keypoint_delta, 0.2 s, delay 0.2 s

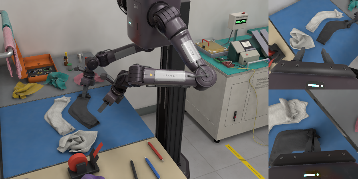R -312 946 1562, -26 95 -19, 21 24 95, 6. L -150 780 1185, -54 81 20, 35 0 94, 59. Base. Camera 1744, 0 50 86, 100 1 0

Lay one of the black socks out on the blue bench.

R494491481511510534509502527 L500500500 B500500500
